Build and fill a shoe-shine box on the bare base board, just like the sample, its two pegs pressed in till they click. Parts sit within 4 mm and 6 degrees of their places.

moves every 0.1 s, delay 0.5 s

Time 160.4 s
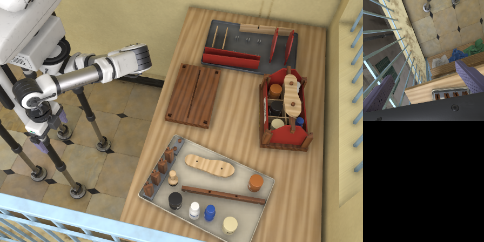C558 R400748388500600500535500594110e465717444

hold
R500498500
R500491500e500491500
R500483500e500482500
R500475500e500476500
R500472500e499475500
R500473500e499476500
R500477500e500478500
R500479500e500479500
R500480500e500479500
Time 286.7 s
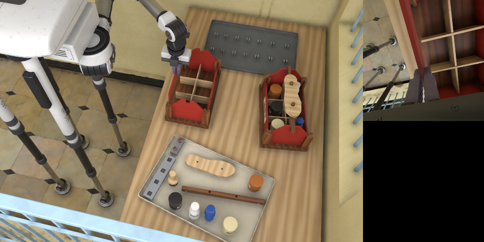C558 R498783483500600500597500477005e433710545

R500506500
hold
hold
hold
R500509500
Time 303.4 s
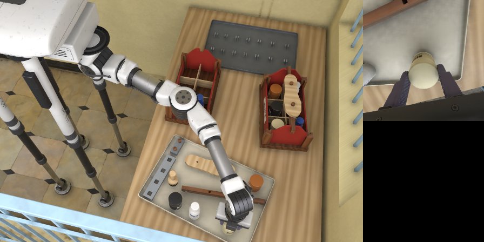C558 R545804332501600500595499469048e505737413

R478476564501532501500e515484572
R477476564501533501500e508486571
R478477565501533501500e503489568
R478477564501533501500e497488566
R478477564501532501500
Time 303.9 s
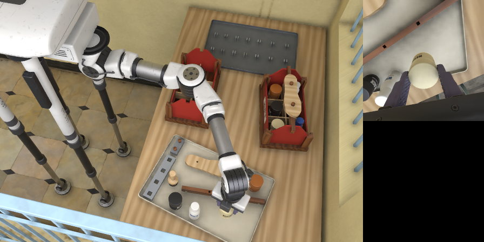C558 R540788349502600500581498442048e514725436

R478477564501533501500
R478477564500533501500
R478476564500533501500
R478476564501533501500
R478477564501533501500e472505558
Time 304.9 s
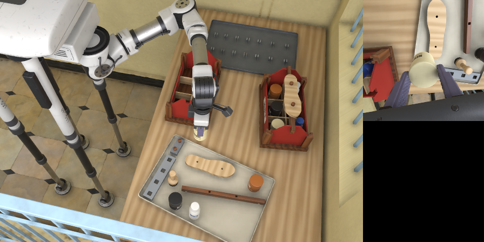C558 R518765413501600500481500402048e503717502

R479508563500533501500e436510545
R484530545501523501500
R492551525500513500500
R498558509
R500549503500502500500
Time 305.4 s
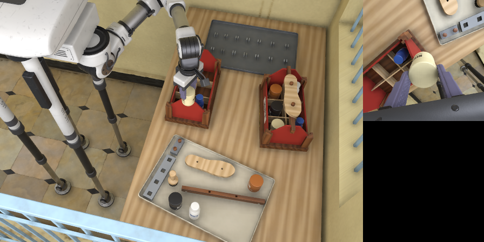C558 R507759446501600500430501429048e477716531

R499529500
R499511500
hold
hold
R500504501499500500500
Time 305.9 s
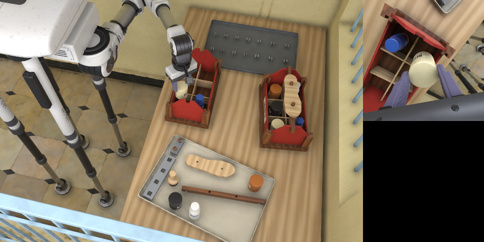C558 R503781459500600501415500447048e464730541

R500511501498500499500
R500523501
R500533500
R500533500
R500526500
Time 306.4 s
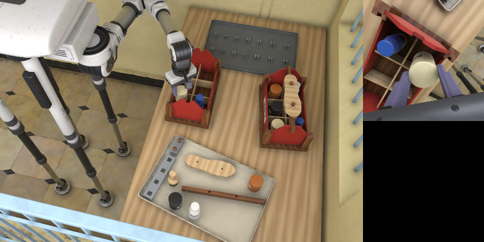C558 R503784459500600500415500447048e463732541

R500514500
hold
hold
R500501500500500500510
hold
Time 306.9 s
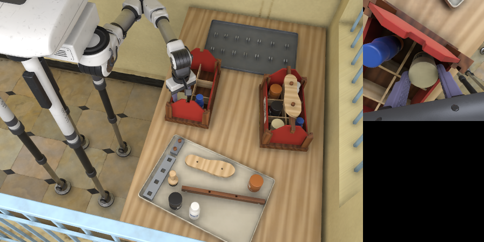C558 R503797460501600499415500447048e462738542

hold
hold
R500500500
hold
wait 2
R500490500
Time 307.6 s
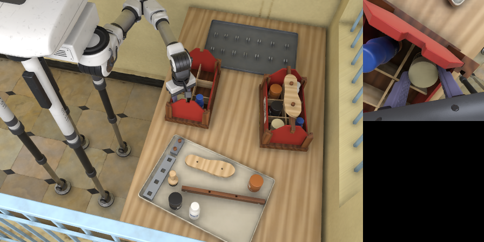C558 R503799460501600499415500447056e462739542

R500478500
R500461499
R499450495e507479496
R498450480500499500500e521476490
R497459463500498501500
R496475448500497501500
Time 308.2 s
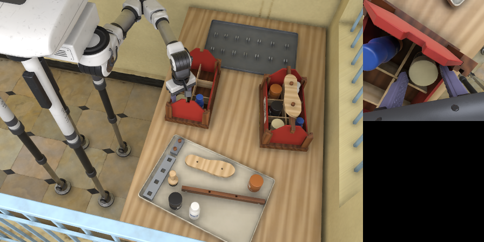C558 R503795460501600499415500447058e462737542

R495492439500497501500
R494504435500497500500
R494510435500497500500
R494514436500497500500
R495515436500497500500
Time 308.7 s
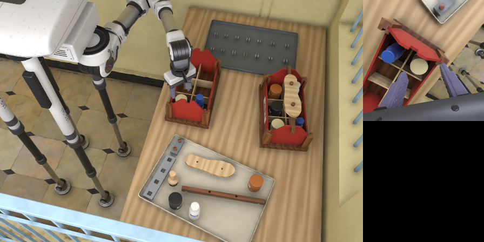C558 R502774446501600499417500445058e475725534

R495516436500497500500e540502433
R495516436500497500500
R495518436499497500500
R495518438499497500500
R495517446500497500500
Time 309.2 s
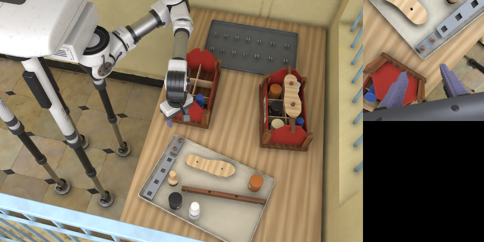C558 R498779414501600500420501441058e503718504

R497515456
R499509474
R500504490499499500500
hold
hold
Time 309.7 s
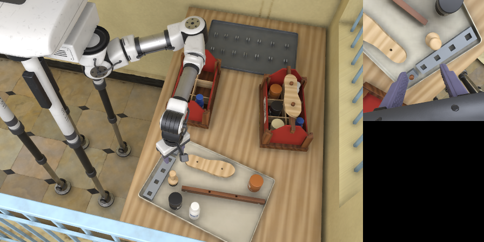C558 R496786385500600500422501437058e514720477

R500513500500500500480
R500526500
R500532500
R500526500
R500515500
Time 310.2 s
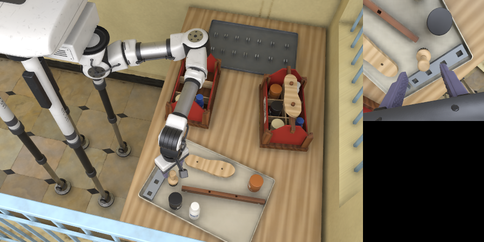C558 R495789376500600500424501435058e516722464

hold
R500501501
hold
R500500500
hold
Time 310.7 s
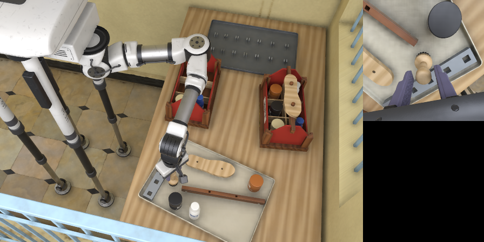C558 R495801376500600501424501435038e517728463

hold
hold
R500500500500500500462
hold
hold
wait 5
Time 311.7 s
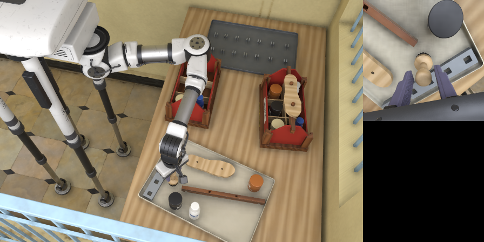C558 R495802376500600500424501435037e517728463

R500493500
R501484503
R505472516e497489520
R509465531
R513462544
R516463550
R516465553
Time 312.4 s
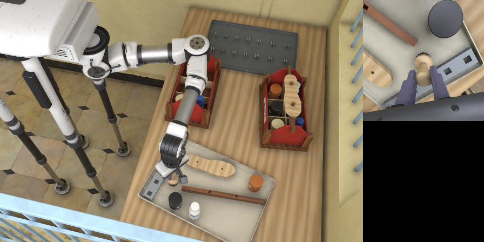C558 R495801376500600500424501435025e517728463

R516465554
R516465554
R517465553
R517465553e468495548
R517467554e467499544
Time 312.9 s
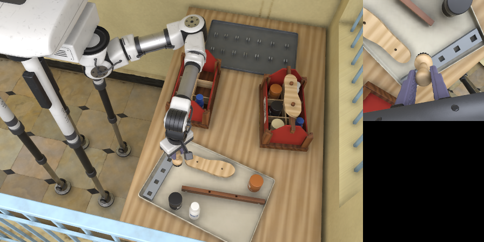C558 R501782395501600500424500435025e510718488

R517474557
R518483559
R519493562e457499539
R520501563e455497535
R519511562
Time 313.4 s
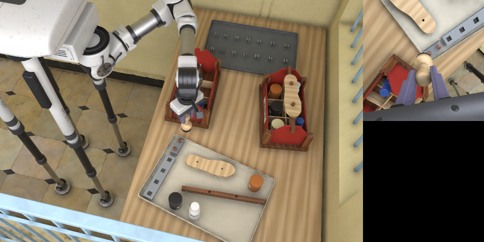C558 R508766419500600500424500435025e498714509

R518520559500500499500
R517530554
R515536548
R510541532
R506540517
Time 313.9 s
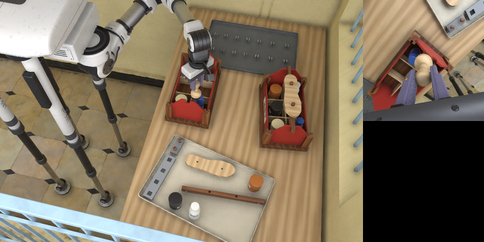C558 R519759453500600500424500435025e474716533

R502526505
hold
R500500499
hold
hold
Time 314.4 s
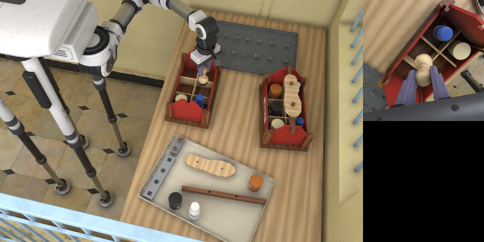C558 R526776476500600500424500435025e463728541

R500500500
R500506500
R500518500
R500528500500500501500
R500532500
R500529500
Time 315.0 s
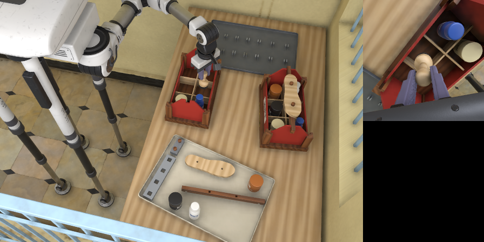C558 R526781476501600500424501435025e463729541

R500524500
R500515500
hold
hold
R500502500500500501511
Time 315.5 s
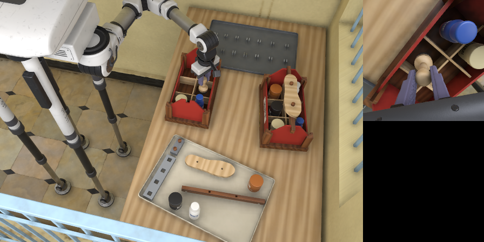C558 R526793476500600500424500435025e463735541

hold
hold
hold
R499502500500500500500
hold
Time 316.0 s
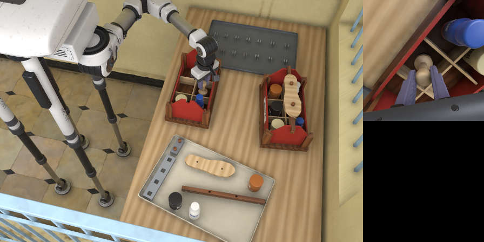C558 R526797476500600501424500435025e463737541

R500499500
hold
hold
hold
R500483500500500500524
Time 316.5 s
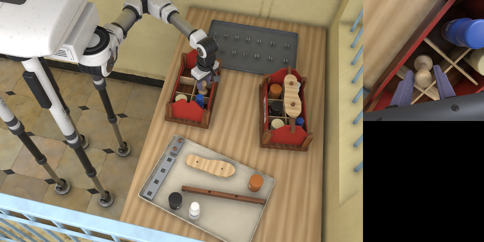C558 R526797476499600501424500435036e463737541

R499466497
R496458483
R492461466
R489465451e531481482
R487471443500501500500e537483477
R486482438e542486471
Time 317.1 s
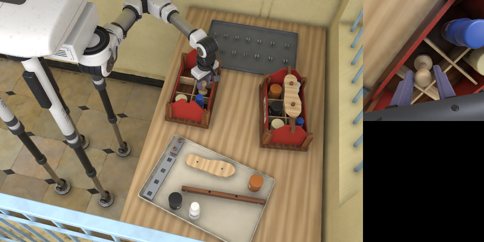C558 R526793476500600501424500435036e463734541

R485493435500501500500e545488465
R485503434
R485508435
R485513436
R485515435499501500500
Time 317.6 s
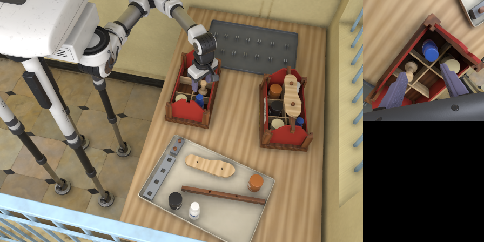C558 R521775455500600501423501436060e478724532

R485517435
R486517436e534508440
R486517436
R486517436499501500500
R486517436
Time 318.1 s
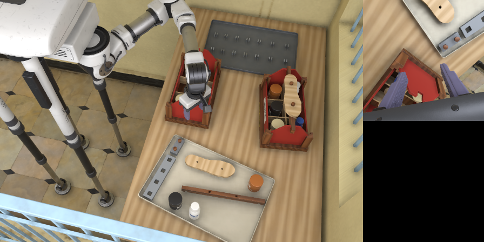C558 R513778422500600501423501436060e501721508

R486517436
R486516435
R486516437500501499500
R488515444
R491512455
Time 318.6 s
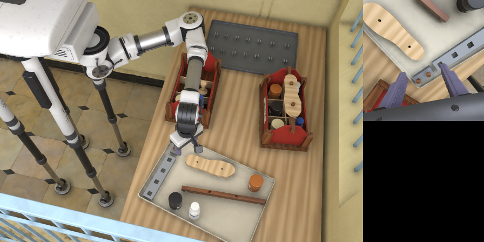C558 R506786389500600501422501437060e515724476

R495507473
R499502490499500500500
R501500499
hold
R500503500
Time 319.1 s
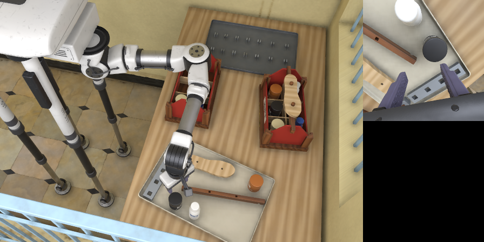C558 R498794358501600501421501438060e516728444

R500518501
R500531501
R500526501
hold
R500501500499500500500
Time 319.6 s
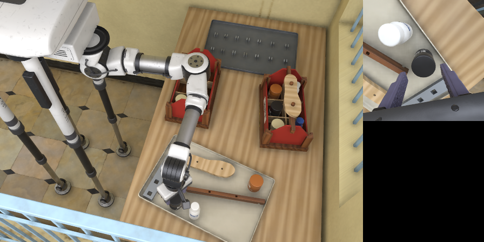C558 R497795354501600501421501438060e516728442

hold
R500500500
R500500500500500500460
R500499500500500500460
R500500500500500500460
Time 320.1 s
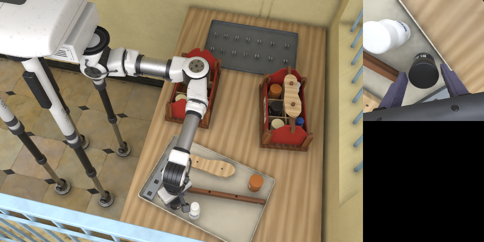C558 R497805354501600500421501438060e516733442

hold
R500500500500500500490
R500500500500500500490
R500500500500500500490
hold
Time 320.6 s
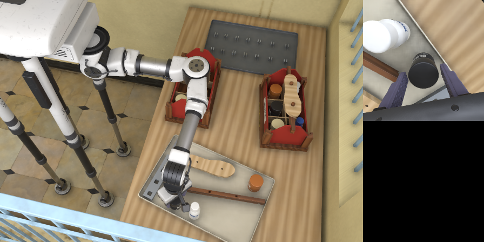C558 R497804354501600500421500438049e516733442

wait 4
R500493500e500501500
R500484503
R501472517500499500500
R503464534500497500500
R504464549500495500500
R505469558501494500500
R505472562501494500500
R504473562501494501500
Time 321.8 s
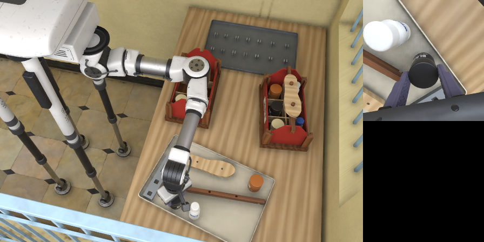C558 R497800355501600500421500438048e516731445

R504473562500494501500
R504473562500494500500e479490565
R505472562501494500500e475493564
R505472562501494500500
R505473562501494501500
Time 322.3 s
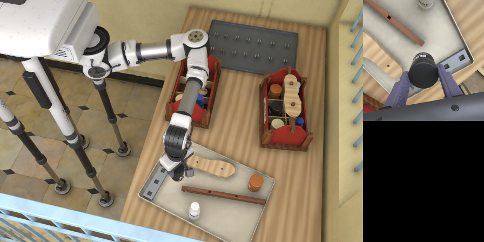C558 R499785378501600500426501432048e516722468

R504474563501495501500
R505477564501494500500
R505481565500494500500
R505489566500494500500e442500550
R505498567500494501500e438500544
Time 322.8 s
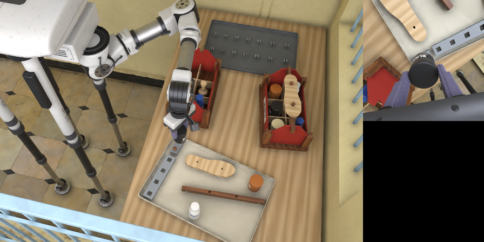C558 R502771409501600500434500425048e505717501

R505512564501494500500
R505525559500494500500
R505536554500495500500
R504542550501495500500
R503540542501496500500
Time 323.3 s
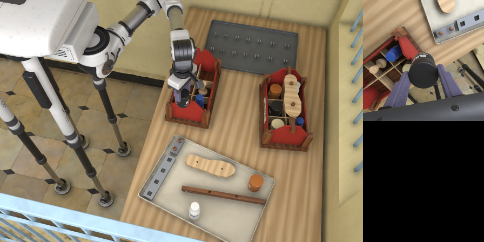C558 R504761442501600499442500419048e480717529

R503533534500497500500
R502520520500498500500
hold
hold
hold
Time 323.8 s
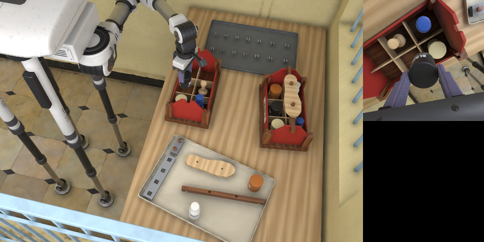C558 R507777474500600500451500413048e450731546

R500511500
R500523500500500499500
R500531500
R501531500499500499500
R500525500499500499500
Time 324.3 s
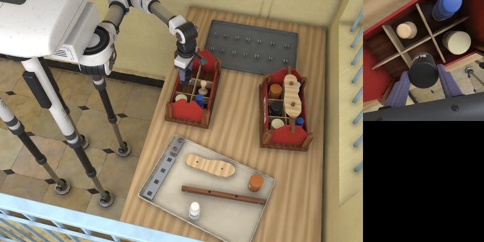C558 R508784481500600500453500412048e446734547

R500518499
R500509499
hold
R500500500
hold
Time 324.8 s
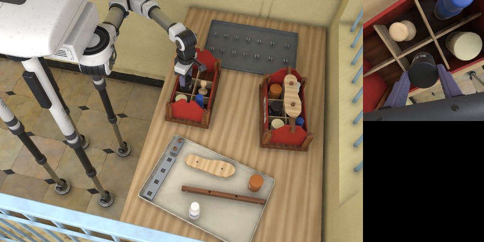C558 R508795481501600500453500412048e445739547

R500500500500500500510
R500500500500500500509
hold
hold
hold
hold
